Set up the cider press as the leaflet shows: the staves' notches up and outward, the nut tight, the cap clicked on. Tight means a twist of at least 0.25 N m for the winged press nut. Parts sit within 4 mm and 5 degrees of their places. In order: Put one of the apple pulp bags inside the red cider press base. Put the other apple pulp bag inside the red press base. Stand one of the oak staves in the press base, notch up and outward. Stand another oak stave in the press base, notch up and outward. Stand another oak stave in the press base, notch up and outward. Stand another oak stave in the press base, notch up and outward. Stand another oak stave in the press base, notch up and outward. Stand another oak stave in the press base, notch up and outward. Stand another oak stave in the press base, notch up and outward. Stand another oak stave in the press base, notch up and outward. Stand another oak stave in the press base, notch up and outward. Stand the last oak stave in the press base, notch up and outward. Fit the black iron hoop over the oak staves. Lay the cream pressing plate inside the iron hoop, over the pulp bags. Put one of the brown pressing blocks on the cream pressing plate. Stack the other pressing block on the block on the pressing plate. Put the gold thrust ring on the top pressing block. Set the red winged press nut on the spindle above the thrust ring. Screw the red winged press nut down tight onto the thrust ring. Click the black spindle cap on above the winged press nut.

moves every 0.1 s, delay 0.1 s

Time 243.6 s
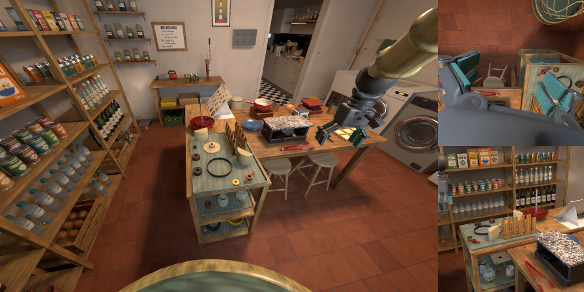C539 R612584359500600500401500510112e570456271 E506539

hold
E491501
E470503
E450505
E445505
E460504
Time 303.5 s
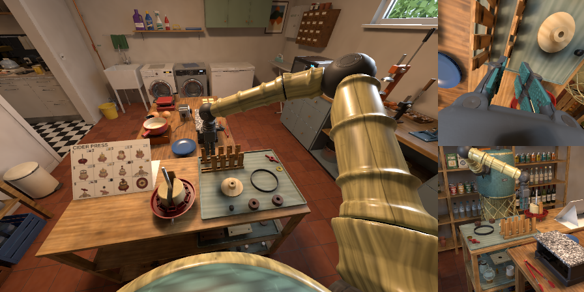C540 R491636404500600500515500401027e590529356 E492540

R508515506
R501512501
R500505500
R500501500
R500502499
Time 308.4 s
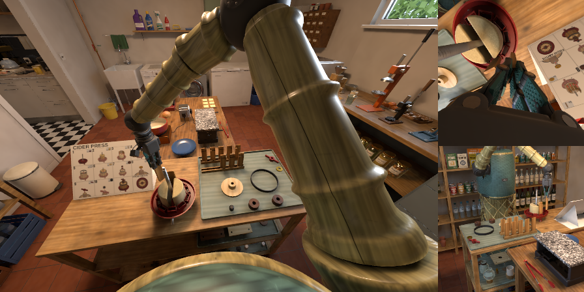C540 R427626365500600500425500566008e515493332 E492540

R507514491499508500500e497500498
R502512497e497504502
R500506499e498502502
R500502500e499501501
Re499501500
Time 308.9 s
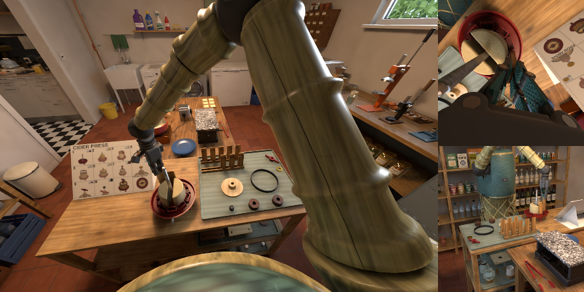C540 R429631363500600499429500571008e513493331 E492540

R500501500
R500501500
hold
hold
hold
R501501500
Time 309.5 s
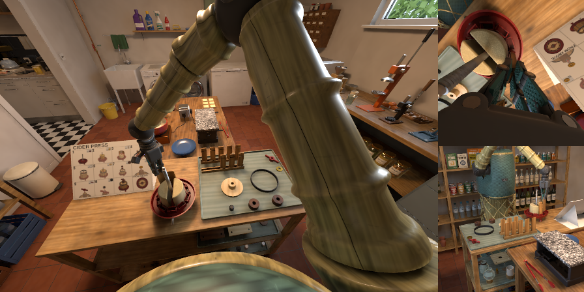C540 R429631362500600499429500571008e513493331 E492540

R502503500
R503504501
R502505501
R501505501
R501506500
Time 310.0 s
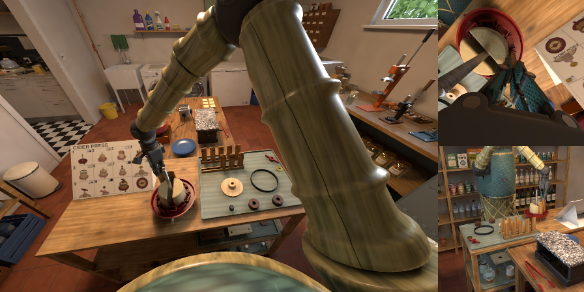C540 R430633363500600499429500571008e513494332 E492540

R500506500
R500505500
R500505500e499503502
R500505499e498503502
R500506499e497503501
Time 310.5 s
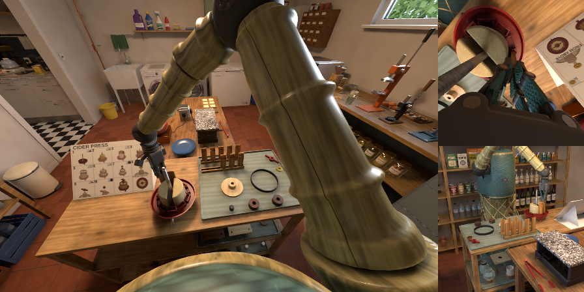C540 R430636363500600499429500571008e512496333 E492540

R500505500e497503501
R500505500e497503502
R500505500e497503502
R500505500e497503501
R500504500501500500514e498503501
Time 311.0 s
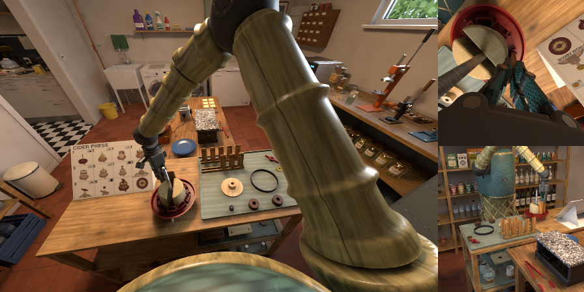C540 R430640363500600499429500571008e510498334 E492540

R500502499501500500511e498501500
hold
R500500500
hold
hold
R500493500
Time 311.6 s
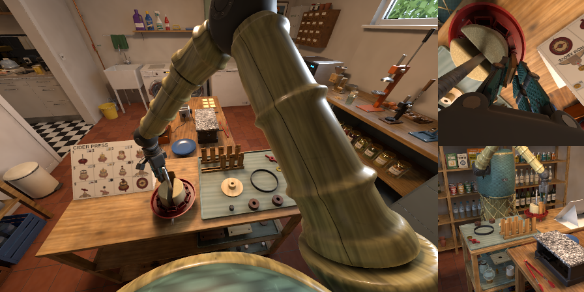C540 R430640363500600500429500571019e510498334 E492540

R500485500
R501477501500503500500
R504475505500506500500
R513484517500508500500e515495501
R522496531499509500500e519503510
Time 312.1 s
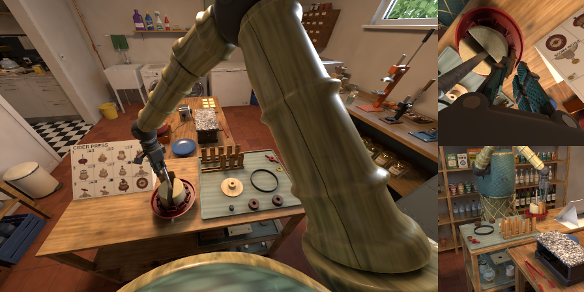C540 R432631365500600500434499575019e515492332 E492540

R531504542499512500500e520507514
R536505548500514500508e521508515
R537505549501514499500e521509515
R537505549501514499500
R537505550500515500500
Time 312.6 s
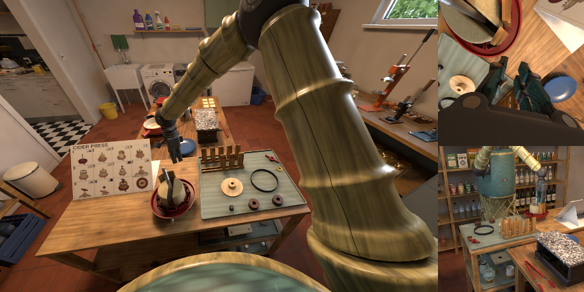C540 R449632389500600500453500588027e527497340 E492540

R537505550500515500500
R537504550501514500500e518514515
R535504548501514500500e517516515
R532505542501512499500e513515512
R524506533501509499500
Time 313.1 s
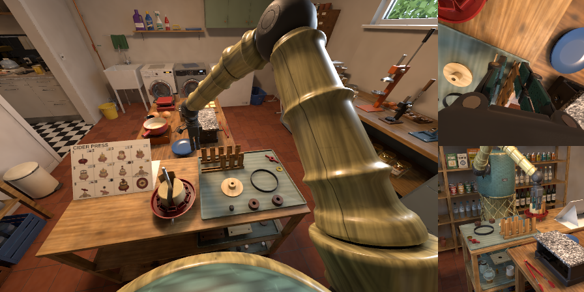C540 R469635416500600499479501598027e536506348 E492540

R514510520501506500500
R505514507
R501511501
R499505500
R499502499
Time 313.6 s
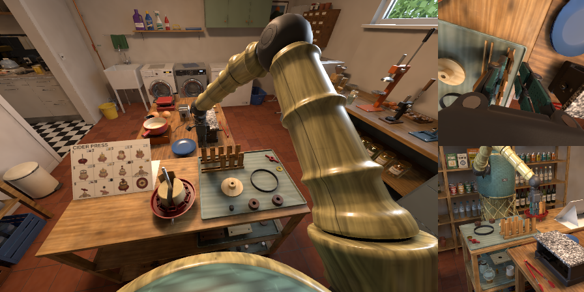C540 R475640423500600500486500599027e537510350 E492540

hold
R500501500
hold
R500501499
hold
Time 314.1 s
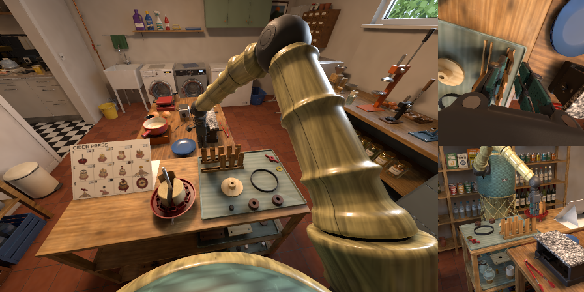C540 R475641423500600500486500599027e537510351 E492540

hold
hold
R500505500
R500511500500499500500
R501516499
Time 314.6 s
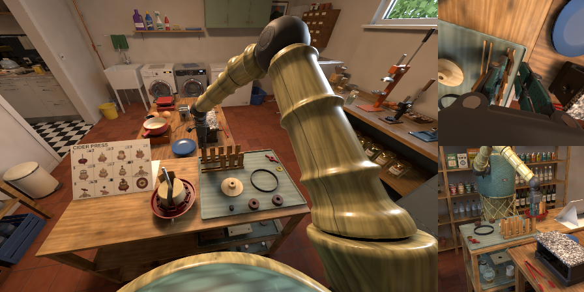C540 R475644423500600500486500599027e536511352 E492540

R501518500500499500500e500511506
R500516500e500511506
R500512500e498507504
R500506499e498503502
Re500501501
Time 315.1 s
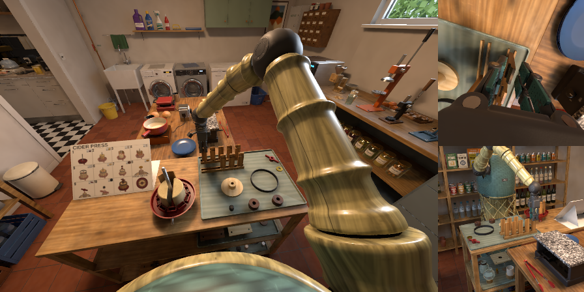C540 R475651423500600500485500599027e535516354 E492540

hold
R500499500500500500473
hold
hold
hold
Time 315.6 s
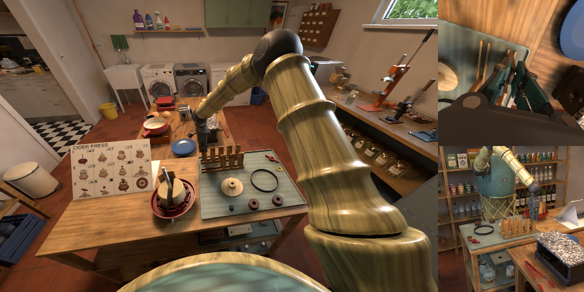C540 R475651423500600500485500599008e536516354 E492540

R500500500
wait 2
R500493500
R500485500
R500475499500499500500
R499471497500497500500
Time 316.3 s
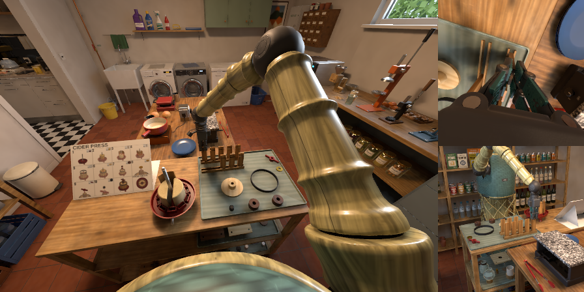C540 R475647423500600500485500599008e537512352 E492540

R496477491500488500500e509487493
R493487483500479499500e511492497
R490493476500470499500
R487492471500464500500
R486492469500461500500e515495498
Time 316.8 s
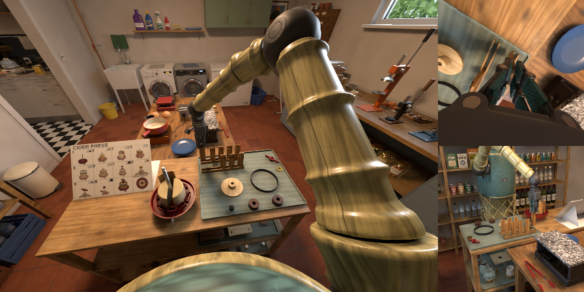C540 R472638414501600501449500586008e542506349 E492540

R487492469499461500500e517498500
R487493469499461500500e515499500
R487492469499461500500e514499500
R487492468500460500500e513500501
R487492469500460500500e512501502
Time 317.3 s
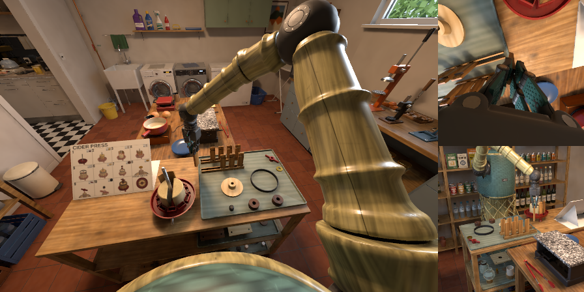C540 R464633397500600501404500527008e549504348 E492540

R487493469499461500500e510503502
R486493469499461500500e510504503
R487492469500461500500e509505503
R487492469500461500500e507505503
R487493469499461500500e505506504
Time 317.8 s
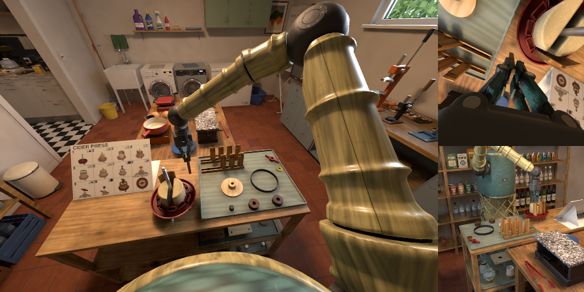C540 R457629380500600501412500453008e554506350 E492540

R487493471499463500500e504506504
R489495475500469500500e503506504
R492498481500476500500
R496506489499486500500
R498513495499495500500
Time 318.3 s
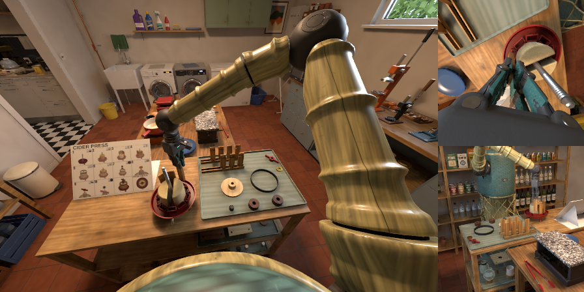C540 R452627367500600500452500412008e555509352 E492540

R499511499500499500500
R500504500
R500501500
R500501500
hold
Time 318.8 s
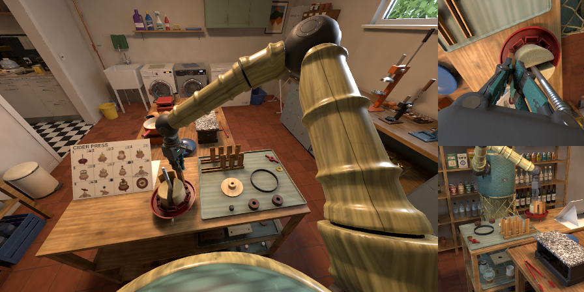C540 R452631366500600500454500411008e553510352 E492540

R500501500
hold
hold
hold
R499501500
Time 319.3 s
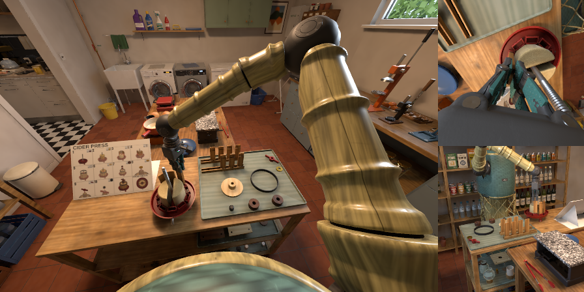C540 R452631366500600500454500411008e553510352 E492540

R499502499
R500504498
R500505498
R500505499
R500505499e500505503
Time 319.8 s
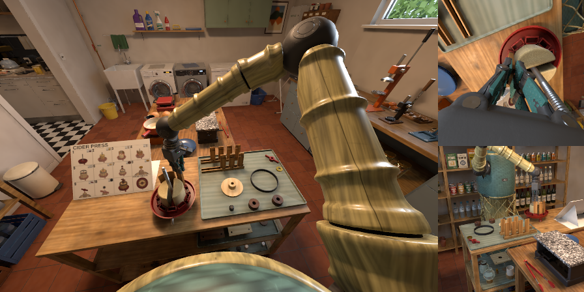C540 R452634366500600500454500411008e552511353 E492540

R500506499
R500506499
R500505500
R500505500
R500505500
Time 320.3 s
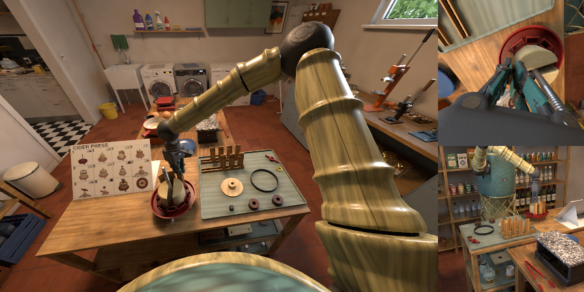C540 R452637366500600500454500411008e552513354 E492540

R500505500
R499505499
R499505499
R500505500
R500504500
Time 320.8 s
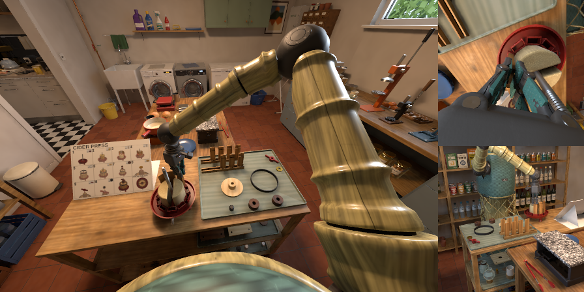C540 R452640366500600500454500411008e550514354 E492540

R500503500500500500514
R500501500500500500511
hold
R500500500
hold
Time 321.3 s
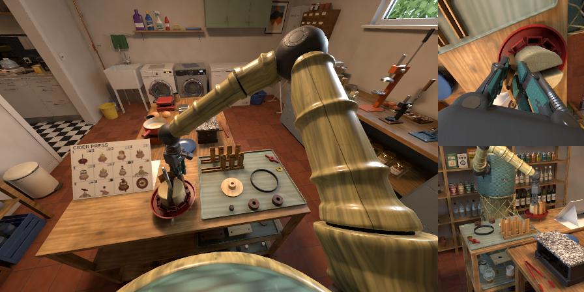C540 R452641366500600500454500411019e550515355 E492540

hold
R500493500
R500486500e507496498
R501478500500497500500
R505475503500494500500
R516483512500492500500
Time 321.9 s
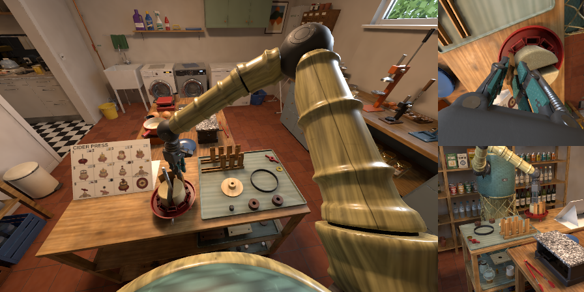C540 R452633366500600500457500410019e554511353 E492540

R527496520500491500500e531507503
R538503529500488500500e539514505
R545505534500486499508e543515503
R548505535500486499500e545517502
R549505535500485500500
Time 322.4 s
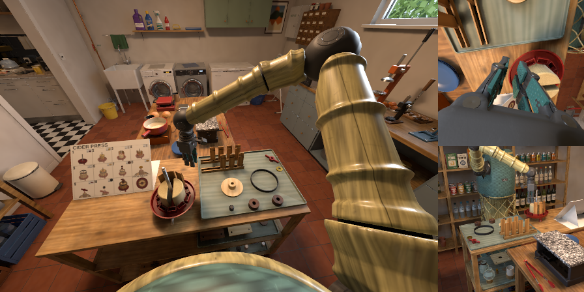C540 R471632380500600500478500403026e576518354 E492540

R549505537500485500500
R548505536501486499500e538515497
R547504535501486499500e535517497
R545505534501486499500e533516496
R538506528500488500500
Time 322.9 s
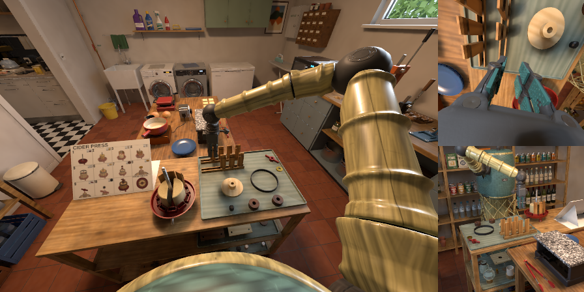C540 R497635400500600500506500400027e597527353 E492540

R529506522500491500500
R516510512501495499500
R505513504
R499510500
R499505500
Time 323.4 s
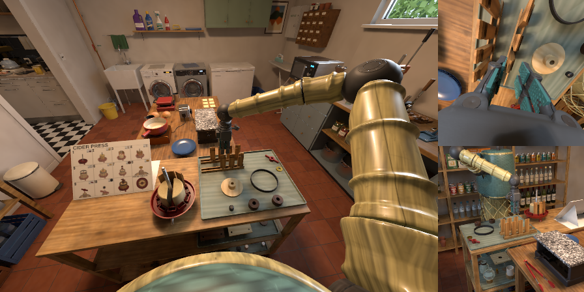C540 R508640408500600500517500401027e602531353 E492540

hold
R500501500
hold
R499501499
hold
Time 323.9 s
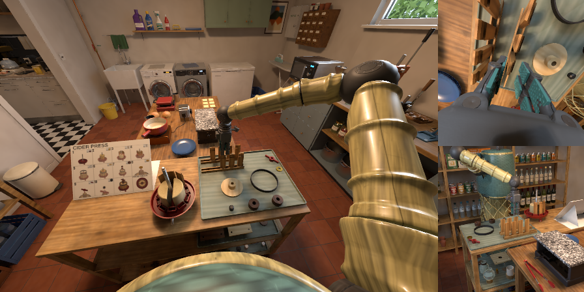C540 R508641408500600500517500401027e601531353 E492540

R500500500
hold
hold
R499505499e501506502
R499511499500501500500
R499516500500502500500
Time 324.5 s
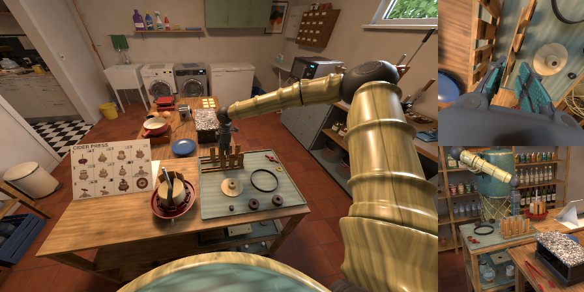C540 R508643408500600500517500401027e601533354 E492540

R498518500
R498517499500501500500
R499512499
R500506500
hold
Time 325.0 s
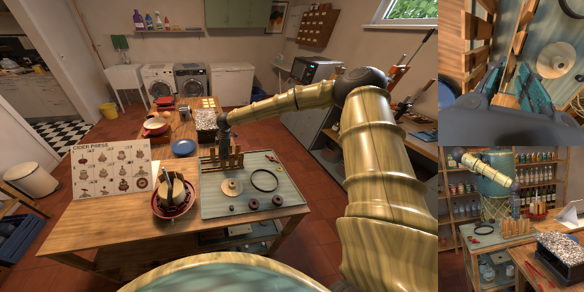C540 R507651408500600500514500401027e599536356 E492540

hold
R499499499500500500473
hold
hold
hold
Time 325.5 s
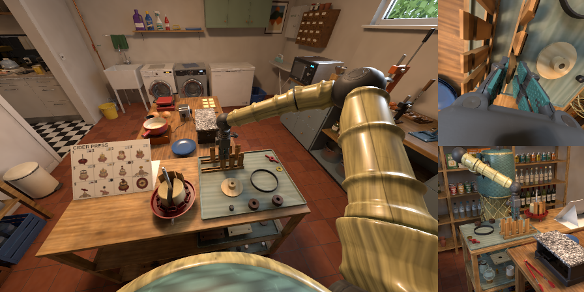C540 R507651408500600500514500401008e599536356 E492540

hold
hold
R500493500
R500483500500501500500e505495496
R499470499500506500500e506488493
R498462498500512500500e503480491
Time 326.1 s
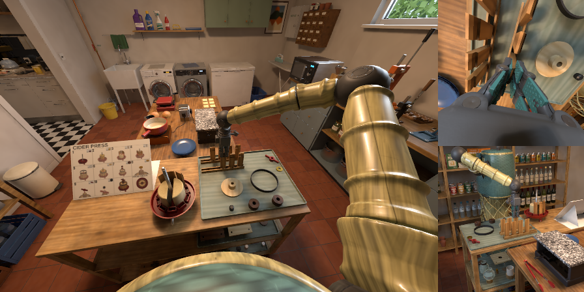C540 R507644407500600500510500401008e601533354 E492540

R488460492500518500500e494474491
R475463484500523500500e485472493
R464469476500525499500e475471496
R457474472499526500500e469472497
R455476471499526500500e466472496
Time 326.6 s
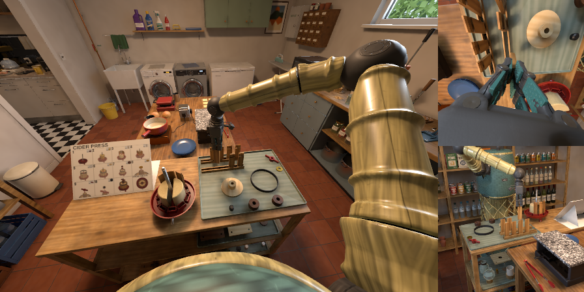C540 R493626398500600500468500405008e591518350 E492540

R455475470499526500500e464472495
R455475470500526500500e463472493
R455476470500526500500
R456476470499525501500
R456476471499525501500e462474487
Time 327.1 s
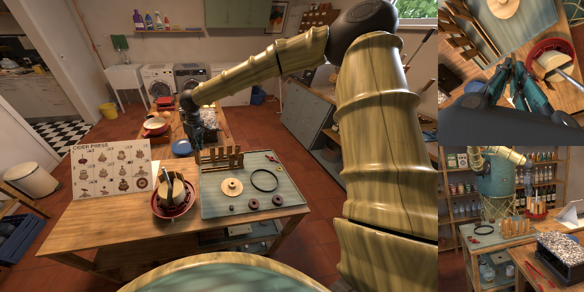C540 R469612382501600500427500432008e570501345 E492540

R456476471500526500500e460475485
R455476470500526500500e459475482
R454475470500526501500e459475479
R456475470499526501500e459477478
R457476470499526500500e459478476
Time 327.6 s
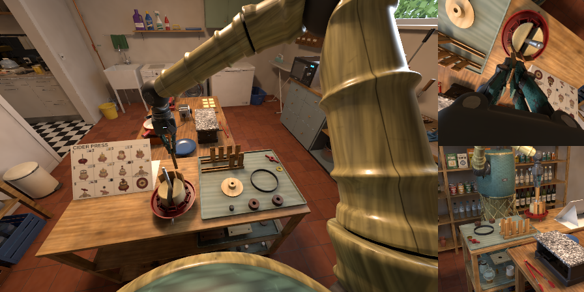C540 R444599365501600500403500476008e547487335 E492540

R457480471500525500500e459481475
R459494473500523500500e458488479
R465513477500520501500
R479537487500513501500
R492555495e474518510
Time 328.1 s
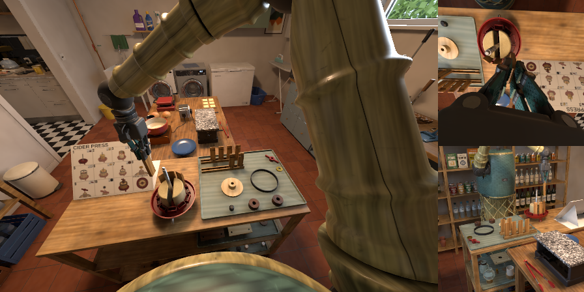C540 R425601353501600500401501515008e524483325 E492540

R499562500499501501500e479524517
R501559501e479523515
R501546500e483518511
R501532499e488514507
R501517500e494507504
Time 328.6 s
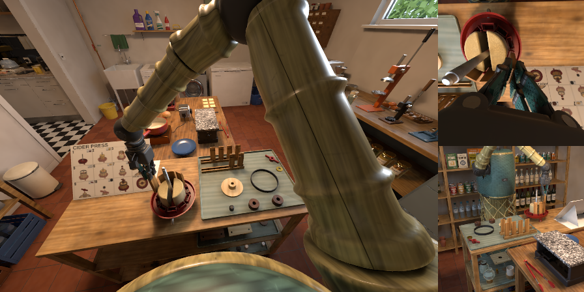C540 R424629352500600499401500516008e514494332 E492540

R501508500e497503502
Re499501501
R500502500
R500501500
R501501500
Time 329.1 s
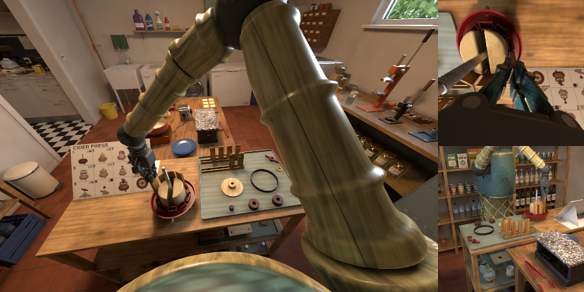C540 R424631352500600499401500515008e513495333 E492540

hold
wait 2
R500500500
R501502501
R501504501
R501504501
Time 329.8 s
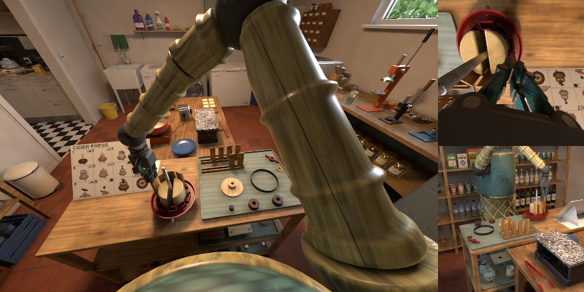C540 R425632353500600499401500515008e513495333 E492540

R501504501
R501505500
R500505500
R500505500
R500505500
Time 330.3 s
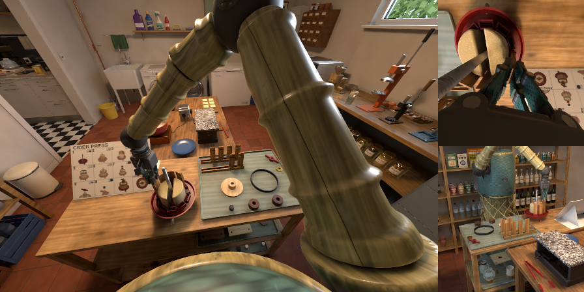C540 R425635353500600499401500515008e512496333 E492540

R500506500
R500506500
R500505500e499504502
R500505500e499504502
R500505500e498503502
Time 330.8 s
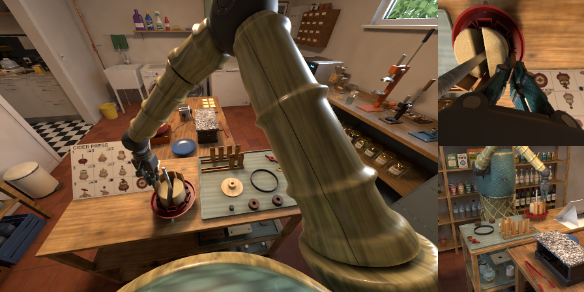C540 R425638353500600499401500515008e511498334 E492540

R500505499e498502501
R500504499e498502500
R500503500500500500515e498501500
R500501500500500500511e499501501
Re500501501
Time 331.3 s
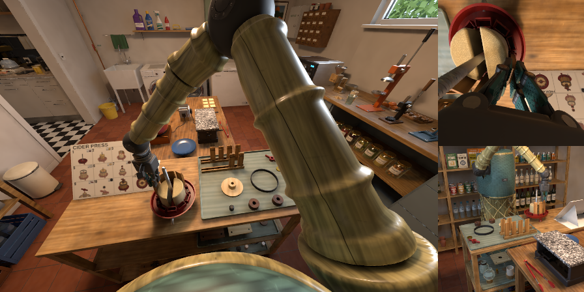C540 R425640353500600499401500515015e509499335 E492540

hold
hold
hold
hold
R500493500
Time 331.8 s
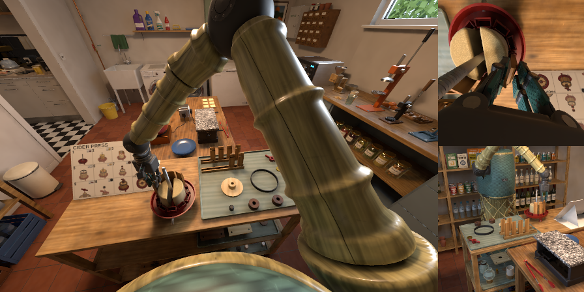C540 R425640353500600499401500515019e510499335 E492540

R501485500500501500500
R501477502500504500500
R503475506500508500500e511487494
R510483519500512500500e513492499
R518495532500516500500e513499505
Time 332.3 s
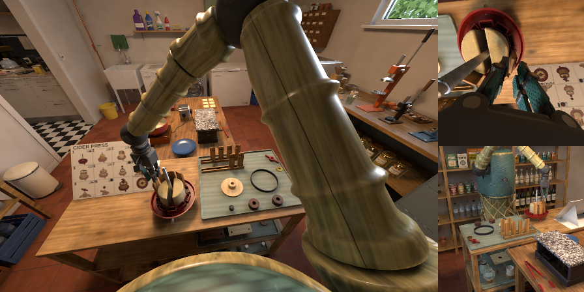C540 R427630357500600499404500527019e515494333 E492540

R528503540500519500500e516502508
R535504542500520500508e519501508
R539503543500521500500e520501507
R540503542500522500500e519501507
R540504542501522499500e518502507
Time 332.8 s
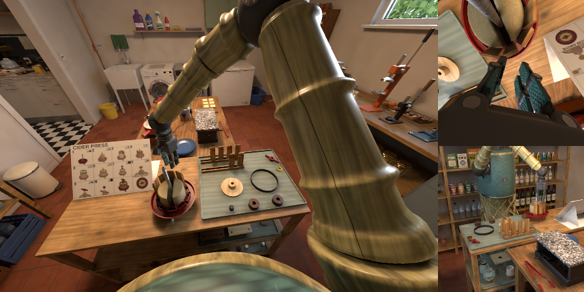C540 R446632380499600499421500562027e525494337 E492540

R540503543501522499500
R540503542501521500500
R540503542501521500500
R540503542500521499500e515508510
R539504542500522499500e515510511
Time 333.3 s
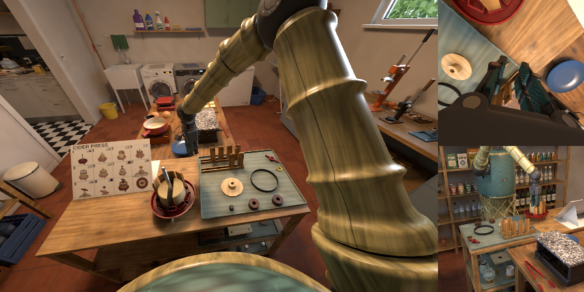C540 R468634404500600499453501588027e535497342 E492540

R539504542501522499500e513510510
R538503540501520500500
R533503534501517500500
R526505527501514499500
R514509517501509499500
